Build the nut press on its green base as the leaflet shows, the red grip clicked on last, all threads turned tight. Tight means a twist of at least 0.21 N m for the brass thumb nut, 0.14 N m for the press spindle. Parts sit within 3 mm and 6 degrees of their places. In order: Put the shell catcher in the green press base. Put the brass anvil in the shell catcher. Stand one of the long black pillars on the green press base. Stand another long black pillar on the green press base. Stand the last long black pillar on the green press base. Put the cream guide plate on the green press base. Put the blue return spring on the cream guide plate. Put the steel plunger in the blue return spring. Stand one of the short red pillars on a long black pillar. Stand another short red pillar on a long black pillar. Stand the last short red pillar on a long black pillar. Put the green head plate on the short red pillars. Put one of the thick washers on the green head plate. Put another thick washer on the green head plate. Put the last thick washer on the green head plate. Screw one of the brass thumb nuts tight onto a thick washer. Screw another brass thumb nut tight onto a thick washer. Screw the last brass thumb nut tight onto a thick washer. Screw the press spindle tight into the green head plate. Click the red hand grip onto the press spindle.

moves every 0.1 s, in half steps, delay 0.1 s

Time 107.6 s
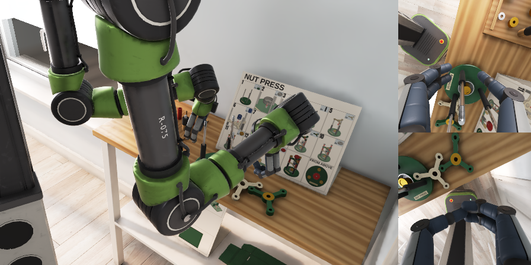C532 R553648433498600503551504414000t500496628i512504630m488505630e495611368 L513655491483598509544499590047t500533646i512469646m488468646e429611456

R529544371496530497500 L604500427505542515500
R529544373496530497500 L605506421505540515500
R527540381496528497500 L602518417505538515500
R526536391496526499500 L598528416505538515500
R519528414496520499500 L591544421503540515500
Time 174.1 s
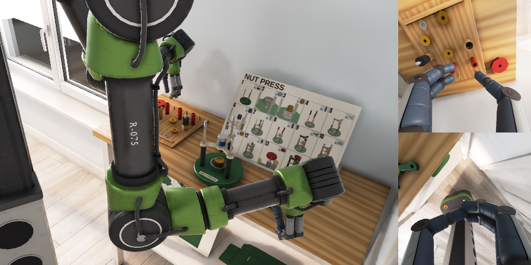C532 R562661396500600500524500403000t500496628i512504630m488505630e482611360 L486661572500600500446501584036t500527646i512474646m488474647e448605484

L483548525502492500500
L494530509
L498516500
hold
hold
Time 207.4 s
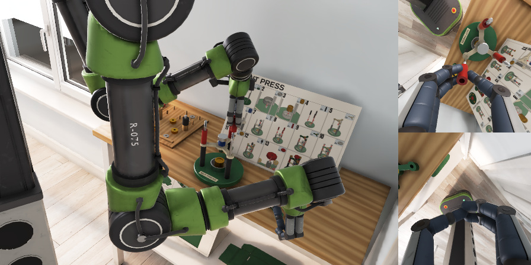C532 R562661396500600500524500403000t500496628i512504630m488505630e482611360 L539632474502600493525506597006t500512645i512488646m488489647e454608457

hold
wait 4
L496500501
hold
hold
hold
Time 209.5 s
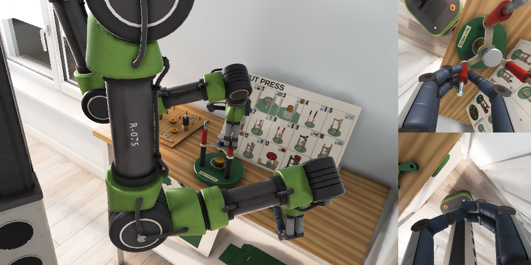C532 R562661396500600500524500403000t500496628i512504630m488505630e482611360 L539652474501600493525506597006t500512645i512488646m488490647e448609457

hold
hold
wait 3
Lt500494498i500505498m500508497
Lt500499500i500501500m500501500
Lt500501500i500499500m500499500
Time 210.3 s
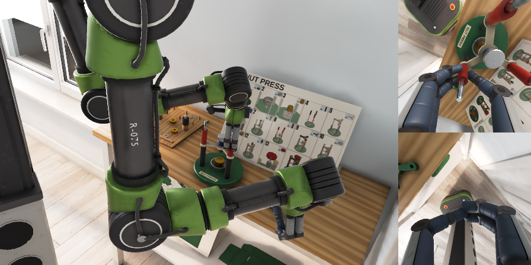C532 R562661396500600500524500403000t500496628i512504630m488505630e482611360 L539653474502600493525506597007t500513646i512488646m488489647e448609457

Lt500502500i500497500m500497500
Lt500503500i500496500m500497500
Lt500506500i500493500m500493500
Lt500510499i500489500m500488499
Li500493500m500491499
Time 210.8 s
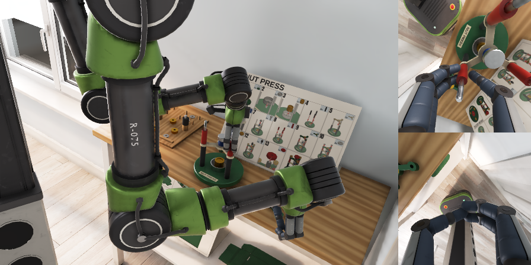C532 R562661396500600500524500403000t500496628i512504630m488505630e482611360 L539653474502600493525506597017t500517646i512482646m488484647e448609457

Lt500505500
hold
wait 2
L498490502
L498472502
L498448500
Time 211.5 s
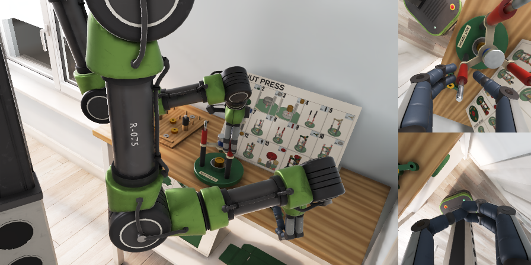C532 R562661396500600500524500403000t500496628i512504630m488505630e482611360 L539653474502600493525506597030t500524646i512477646m488477646e448609457

L498422500
L501410496
L507418493
L519444483502502502500
L535486472504504501500
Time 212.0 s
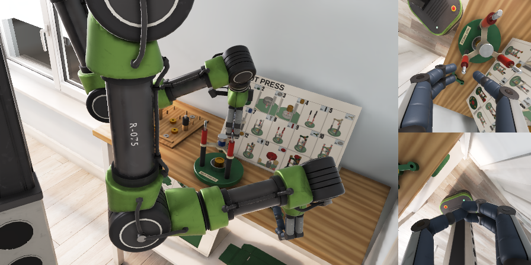C532 R562661396500600500524500403000t500496628i512504630m488505630e482611360 L540638473502600493525506597030t500524646i512477646m488477646e452609457

L550526458504504501500
L560562448504504501500
L565584441506504501500
L564598438506504501500
L560606438506504499500
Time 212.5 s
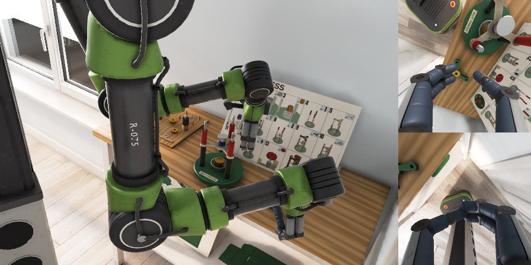C532 R562661396500600500524500403000t500496628i512504630m488505630e482611360 L551646464500600497527503596030t500524646i512477646m488477646e460606454

L553612440504504499500
L546612445502504498500
L536608458502502498500
L524596470
L511574484
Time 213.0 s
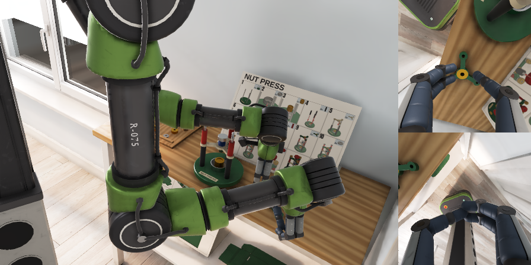C532 R562661396500600500524500403000t500496628i512504630m488505630e482611360 L562669453500600500530500595030t500524646i512477646m488477646e471601449

L503548494
L498524500
L498510502500502500500
hold
hold
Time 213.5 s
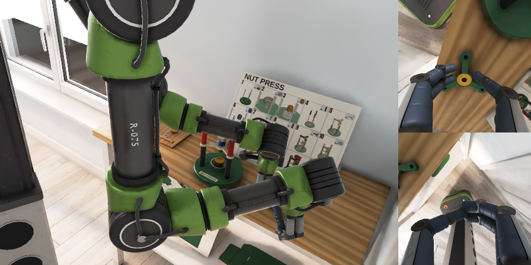C532 R562661396500600501524500403000t500496628i512504630m488505630e482611360 L563678452500600500530500595030t500524646i512477646m488477646e475599448

hold
hold
L496508499
L496522499
L496536499
L498540502
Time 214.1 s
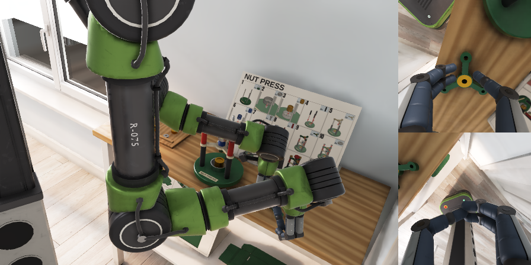C532 R562661396500600501524500403000t500496628i512504630m488505630e482611360 L563681452500600500531500595030t500524646i512477646m488477646e477598448

L498536502500498498500
L498528502
hold
L496506499500500500500
hold
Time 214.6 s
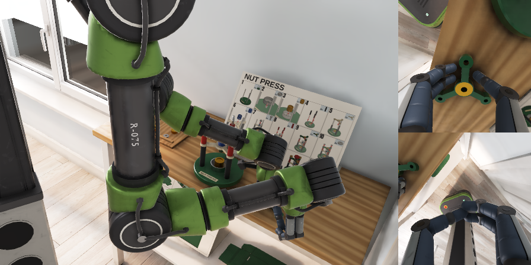C532 R563661396500600501524500403000t500496628i512504630m488505630e482611360 L563686452500600500530500595030t500524646i512477646m488477646e479596447

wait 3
Lt500495500i500505500m500504500
hold
Lt500495500m500504500
Lt500495500i500505500m500504500
Lt500495500i500505500m500504500
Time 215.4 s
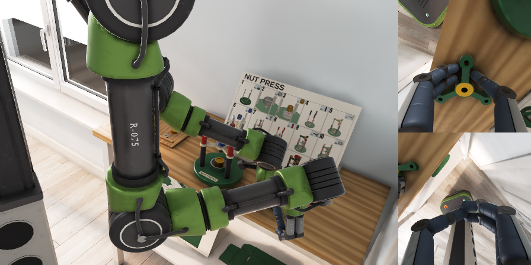C532 R562661396500600501524500403000t500496628i512504630m488505630e482611360 L563686452500600500530500595022t500520646i512481646m488480646e479596447

Lt500495500i500505500m500504500
Lt500499500i500505500m500504500
Li500505500m500504500
Li500500499m500504501
L498500502i500499499m500504500
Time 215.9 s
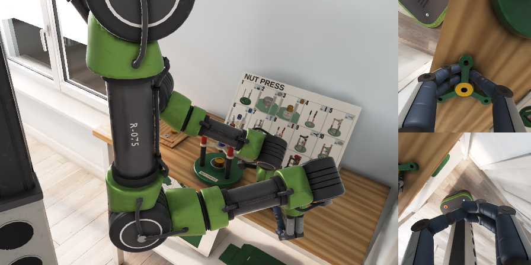C532 R562661396500600501524500403000t500496628i512504630m488505630e482611360 L563686452500600500530500595013t500516646i512486647m488485646e479596447

Li500499500m500505500
Lm500503500
Lt500492496i500506498m500506497
Lt500482492i500513495m500513494
Lt500474486i500519491m500519490
Lt500476488m500519491
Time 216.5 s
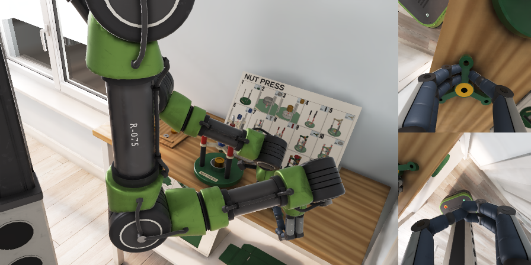C532 R562661396500600501524500403000t500496628i512504630m488505630e482611360 L563686452500600500530500595009t500514645i512488646m488489646e479596447

L498494500i500517492
L498486500t500478489
L498476500
L498468500
L496468501
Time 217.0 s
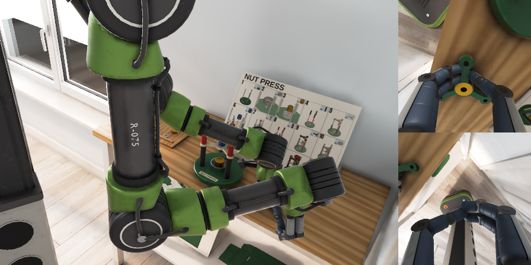C532 R563661396500600501524500403000t500496628i512504630m488505630e482611360 L563685452500600500530500595008t500514644i512488645m488489646e479597448

L498476500
L498484502
hold
Li500516493m500520490
L498496500
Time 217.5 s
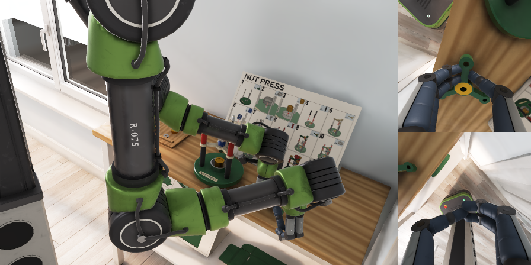C532 R562661396500600501524500403000t500496628i512504630m488505630e482611360 L563681452500600500530500595008t500514644i512488645m488489647e477598448

hold
hold
hold
hold
L500496500
hold
hold
hold
hold
hold
hold
hold
hold
hold
Lm500521489
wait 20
Lt500479490m500522488
L494488501498500498500
L489474502498498498500
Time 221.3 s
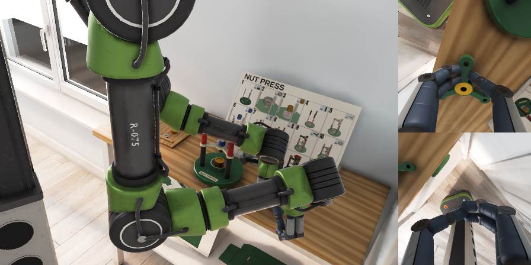C532 R563661396500600501524500403000t500496628i512504630m488505630e482611360 L563681452500600500530500595008t500514644i512488645m488489646e477598448

L481450503
L473424505500496498500
L466402510500494498500
L459388513500492498500
L452380518498492498500
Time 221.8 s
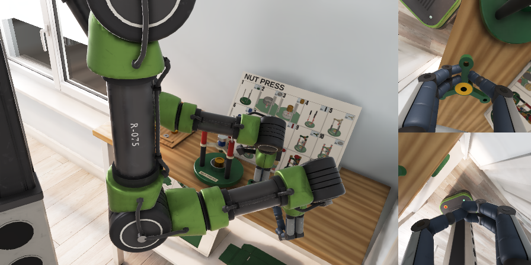C532 R562661396500600501524501403000t500496628i512504630m488505630e482611360 L559668453501600500527500596008t500514644i512488645m488489646e468603449

L449378523499492496500
L443382533499490496500
L440386540499490496500
L436392552498490498500
L432400561497492495500
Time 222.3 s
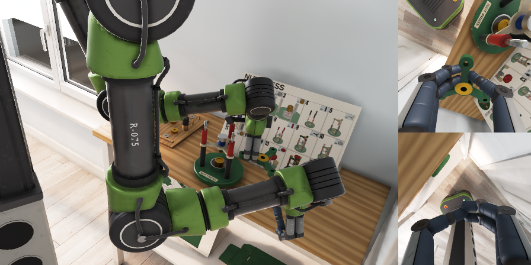C532 R562661396500600501524501403000t500496628i512504630m488505630e482611360 L549645458504600499521500598008t500514644i512488645m488489646e458607452

L429412571497492495500
L427424580497492495500
L423438588497492495500
L424454596495492495500
L429478591495494493500
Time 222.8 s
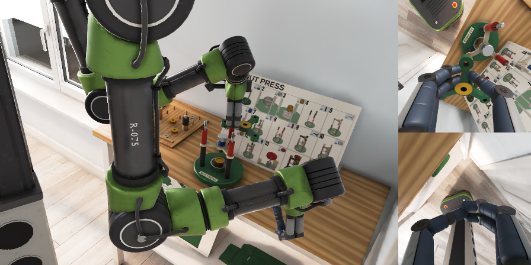C532 R562661396500600501524501403000t500496628i512504630m488505630e482611360 L536629472507600497516502599008t500514644i512488645m488489646e451609456

L439504581
L455524557499496496500
L474532532
L488526512
L495516503500500500500
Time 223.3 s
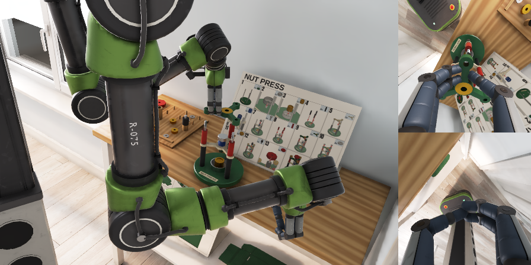C532 R562661396500600500524500403000t500496628i512504630m488505630e482611360 L525630487510599495513504599008t500514644i512488645m488489646e440611458

hold
hold
hold
hold
L498508498
L498518498502502498500
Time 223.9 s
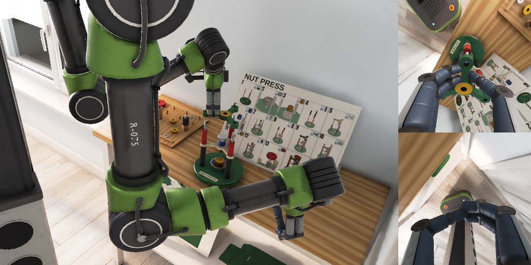C532 R562661396500600500524500403000t500496628i512504630m488505630e482611360 L525632487509599495513504599008t500514644i512488645m488489646e439611458

L496524497
L496522499
L496518499i500515494m500523487
L498514500500500498500
L498508500
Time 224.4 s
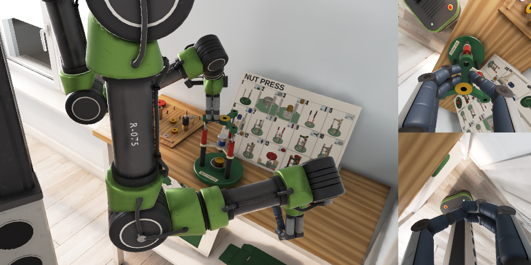C532 R562661396500600500524500403000t500496628i512504630m488505630e482611360 L524637487510599495514503599008t500514644i512488645m488489646e437611457

hold
hold
hold
hold
L498508500
L498520500500500500500
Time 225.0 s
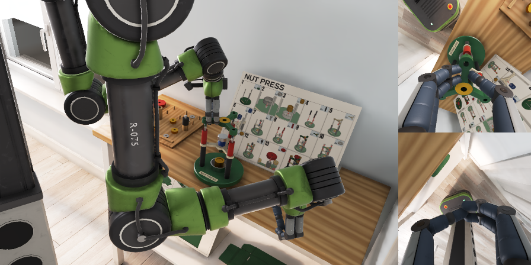C532 R562661396500600500524500403000t500496628i512504630m488505630e482611360 L525638487510599496514503599008t500514644i512488645m488489646e436611457

L498532500
L498534500
L498528500
L498522500
hold
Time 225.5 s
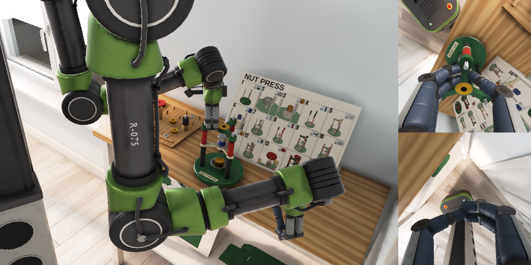C532 R562661396500600500524500403000t500496628i512504630m488505630e482611360 L525645487509599496514503599008t500514644i512488645m488489646e435611457

hold
hold
hold
hold
hold
hold
hold
hold
hold
hold
hold
Lt500480491
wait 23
Lm500524486
hold
hold
L498500500t500485494i500511496m500518491
Lt500495498i500504499m500506497
L498500500500500500500t500501500i500499500m500499500
Lt500502500i500498500m500498500
Lt500503500i500497500m500497500
Lt500504500i500496500m500496500
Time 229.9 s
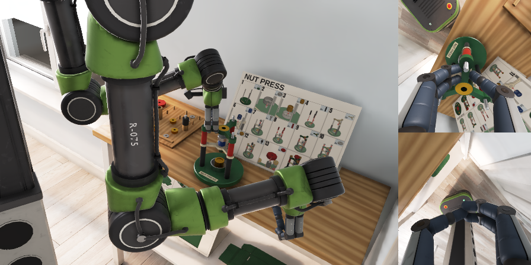C532 R562661396500600500524500403000t500496628i512504630m488505630e482611360 L525646487509599496514503599013t500516645i512486646m488487646e435611457

Lt500508500i500492500m500490500
Lt500505500m500492500
Lt500503501i500495501
Li500497501
hold
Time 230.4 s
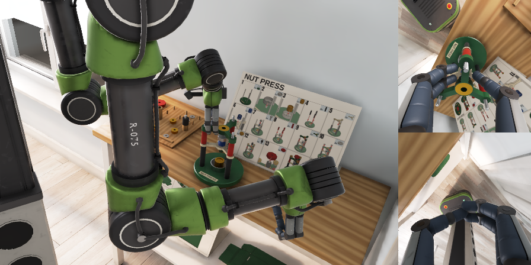C532 R562661396500600500524500403000t500496628i512504630m488505630e482611360 L525646487509599496514503599028t500523646i512478647m488478646e435611457

hold
L498496500t500501500
L498486500
L498472500
L498460500
L498454500
L498466500
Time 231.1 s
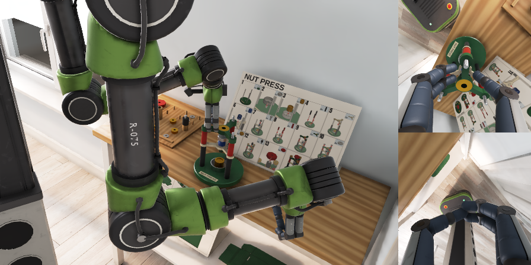C532 R562661396500600500524500403000t500496628i512504630m488505630e482611360 L525643487509599496514503599029t500524646i512478647m488478646e436611457

L498480500
hold
hold
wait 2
Lt500506502i500493502m500493502
Lt500522504i500478504m500478504
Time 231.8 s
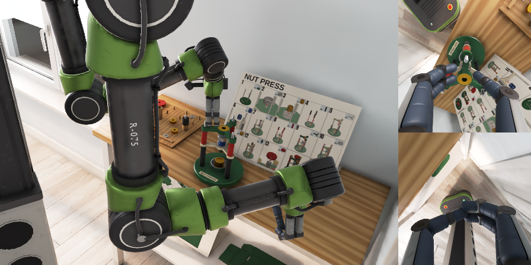C532 R562661396500600500524500403000t500496628i512504630m488505630e482611360 L525638487509599496514503599029t500524646i512478647m488478646e437611457

Lt500538503i500465503m500460503
Lt500540499i500456498m500458499
Lt500532496
Li500481496m500483496
hold
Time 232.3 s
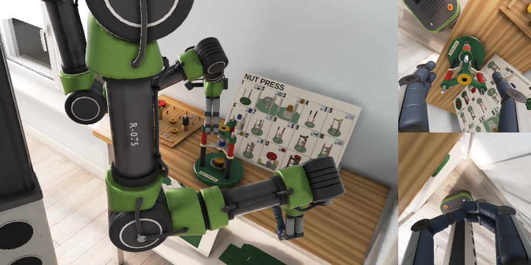C532 R562661396500600500524500403000t500496628i512504630m488505630e482611360 L525638487509599496514503599117t500567648i512433649m488434649e437611457

hold
L489492514498496502500t500497499i500502499m500502499
L482488533493492503500t500488500i500511500m500511500
L474484552491486505500i500511500m500511500
L473484562489484504500t500489500i500511500m500511500
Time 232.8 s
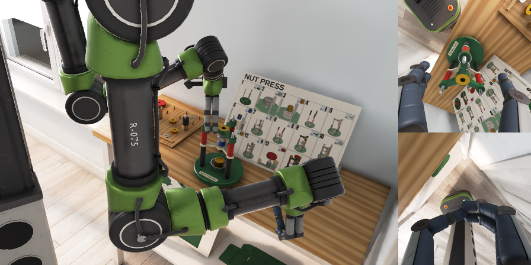C532 R562661396500600500524500403000t500496628i512504630m488505630e482611360 L524638489509599495512504599123t500571646i512431647m488431647e437611458

L472488568489482504500t500490499i500510499m500510499
L471492570489480504500t500490499i500511499m500510499
L473498570493478505500t500490500i500511500m500511500
L473504570495478503500t500488499i500512498m500512498
L475510571497478504500t500488495i500513493m500513494
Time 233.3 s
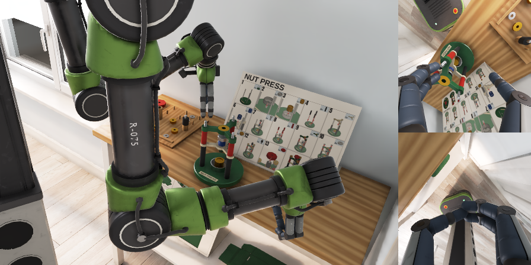C532 R562661396500600500524500403000t500496628i512504630m488505630e482611360 L518636504507599487497513599086t500552646i512450646m488449646e441610462

L477514571498478502500t500488491i500513489m500513489
L478518569498478502500t500486485i500513486m500513486
L480522569500478502500t500488488i500511490m500511489
L480526568501476504500t500489492i500510494m500510494
L482528566503476505500t500490497i500509498m500510498
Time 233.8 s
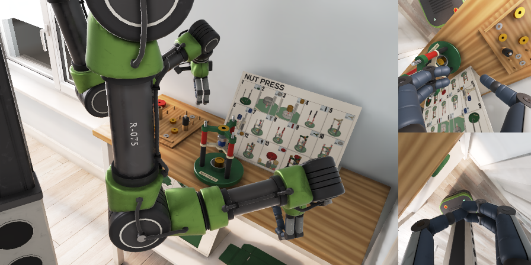C532 R562661396500600500524500403000t500496628i512504630m488505630e482611360 L514639517507599486483515597047t500533632i512469632m488469632e443610465

L484532564504476503500t500494500i500505500m500505500
L484532564504478503500t500495500i500505500m500505500
L486534565506478503500t500495500i500505500m500504500
L487536563506478503500t500496498i500503499m500503499
L487538563506478503500t500497500i500502500m500503500
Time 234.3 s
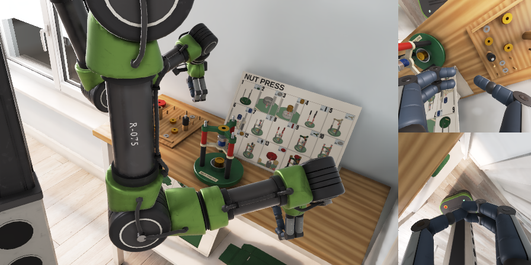C532 R562661396500600500524500403000t500496628i512504630m488505630e482611360 L511645531507599489466513593028t500523630i512478631m488478631e446609469

L487540561506476503500t500495498i500503499m500503499
L488542559505476505500t500501500i500500501m500500501
L489542559507478505500t500496498i500503499m500503499
L489544559507478505500t500501502i500500501m500500501
L490544557505480505500t500501501
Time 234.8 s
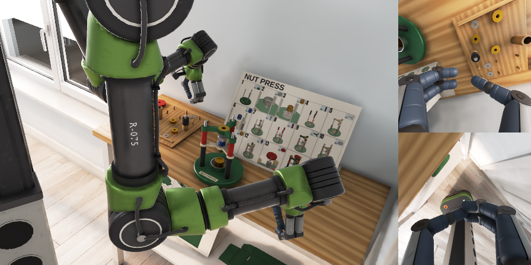C532 R562661396500600500524500403000t500496628i512504630m488505630e482611360 L509654544505600494451508587021t500519628i512481630m488481630e450607475

L490546555505478505500
L491546553505480505500
L491550551506480503500
L491552549506482503500
L492558543506484503500
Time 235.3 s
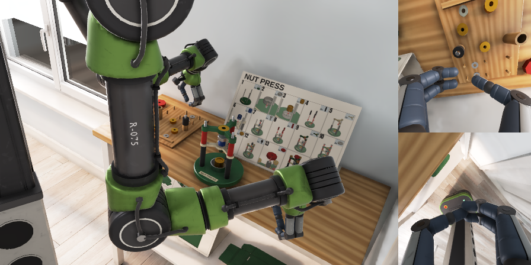C532 R562661396500600500524500403000t500496628i512504630m488505630e482611360 L507664556502600497439503579022t500520629i512481631m488481631e455604482

L492560535503486505500
L494554521
L496544509
L498526502502498500500
L498512500
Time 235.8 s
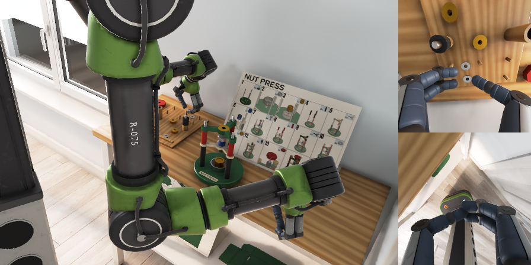C532 R562661396500600500524500403000t500496628i512504630m488505630e482611360 L506676563500600499432500573022t500520629i512481631m488481631e460600489

hold
hold
hold
L498514498
L498530498500496500500
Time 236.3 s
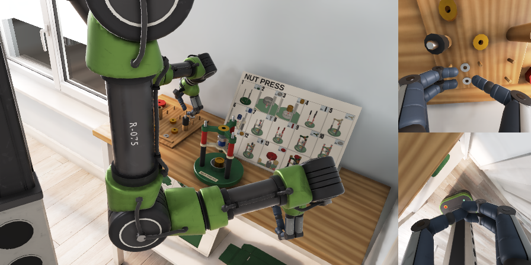C532 R562661396500600500524500403000t500496628i512504630m488505630e482611360 L506678563500600500432500573022t500520629i512481631m488481631e460599489

L498544498500494500500
L498550498500492500500
L498546498
L497536495
L498520498
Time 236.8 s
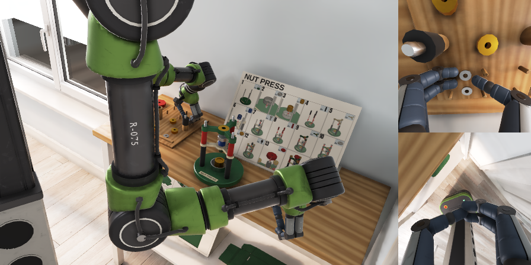C532 R562661396500600500524500403000t500496628i512504630m488505630e482611360 L506687563500600500429500570022t500520629i512481631m488481631e463597493

hold
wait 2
Lt500500502
Li500499500m500499500
Lt500497502i500504500m500504500
Lt500496501i500505500m500505500
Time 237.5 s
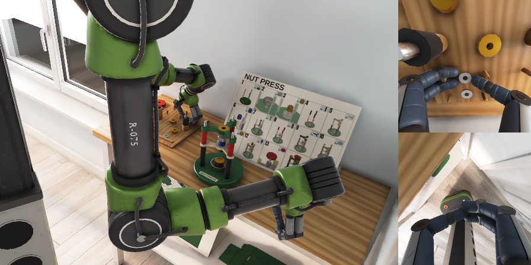C532 R562661396500600500524500403000t500496628i512504630m488505630e482611360 L506688563500600500429499570021t500519629i512481631m488481631e464596494

Lt500496501m500505500
Lt500495501i500506500m500505500
L499504496t500496501i500506500m500505500
Lt500501501m500501500
Li500506499
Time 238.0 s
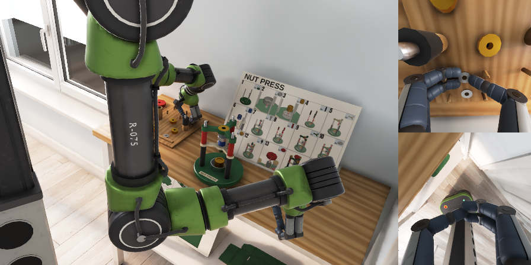C532 R562661396500600500524500403000t500496628i512504630m488505630e482611360 L506688563500600500429499570011t500514629i512486632m488486632e464596494

Li500507499
hold
Li500506499
Lt500499500i500502499m500502499
Lt500497499i500502498m500503498
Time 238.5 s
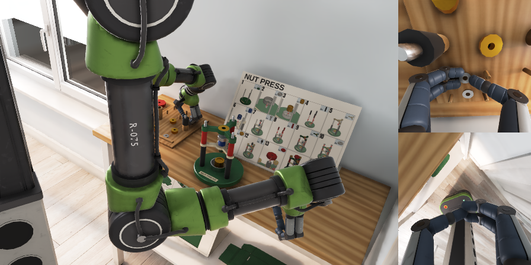C532 R562661396500600501524500403000t500496628i512504630m488505630e482611360 L506688563500600500429500570010t500516629i512491632m488487631e464596493

L496502499i500503498m500504498
L496494499i500503498
L496482499
L498460498
L504436491500502500500t500498499i500500499m500502499
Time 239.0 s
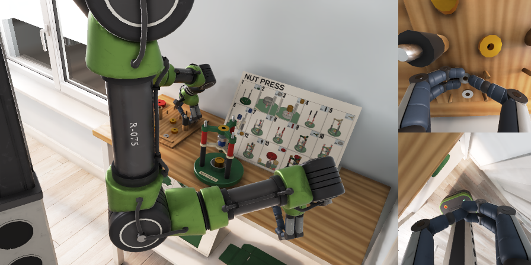C532 R562661396500600500524500403000t500496628i512504630m488505630e482611360 L506687563500600500429500570008t500515629i512492630m488487631e464596493

L513412474498508500500
L522398457498516500500i500499500
L527392438496524501500i500500501m500503499
L530394422498528502500t500497499i500502500
L528400410498532502500t500497498
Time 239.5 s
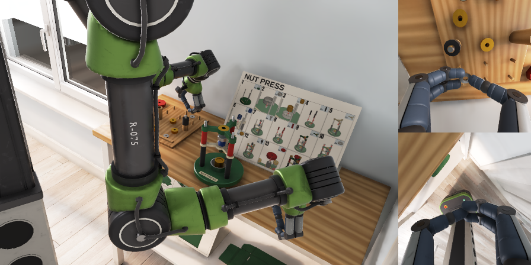C532 R562661396500600500524500403000t500496628i512504630m488505630e482611360 L509671557500600499434500575008t500515629i512492630m488487631e459602485

L528406401498534502500
L523412394498536502500
L520418390498538500500
L516422387498538500500
L512426384498538500500
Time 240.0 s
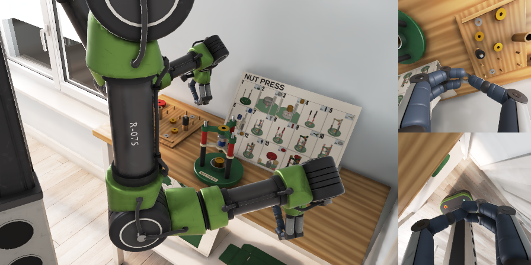C532 R562661396500600500524500403000t500496628i512504630m488505630e482611360 L514651538499600499454500589008t500515629i512492630m488487631e453607473

L511430382500538500500
L507434379500538500500
L506438377500538498500
L504442377500540498500
L504448377500540498500
